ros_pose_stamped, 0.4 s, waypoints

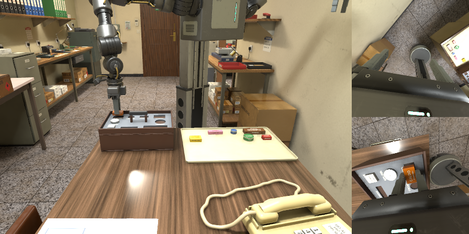R 102 -653 125, -1 0 -100, -82 57 1, 27. L 539 376 567, 0 0 -100, 0 -100 0, 110. Base. Camera 1045 -1031 489, -74 56 -37, 60 80 0
right_pose: {position: {x: 0.1019, y: -0.6529, z: 0.1252}, orientation: {x: 0.466, y: -0.885, z: -0.003, w: 0.001}}
right_gripper: {position: 0.0271}
left_pose: {position: {x: 0.5387, y: 0.3757, z: 0.5673}, orientation: {x: -1.000, y: 0.000, z: 0.000, w: 0.000}}
left_gripper: {position: 0.1100}
base: {forward: 0.0000, left: 0.0000, turn_left: 0.000}

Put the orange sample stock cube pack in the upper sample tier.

right_pose: {position: {x: 0.1019, y: -0.6529, z: 0.1172}, orientation: {x: 0.466, y: -0.885, z: 0.001, w: 0.000}}
right_gripper: {position: 0.0189}
left_pose: {position: {x: 0.5381, y: 0.3775, z: 0.5666}, orientation: {x: -1.000, y: 0.000, z: 0.000, w: 0.000}}
base: {forward: 0.0000, left: -0.0001, turn_left: 0.001}
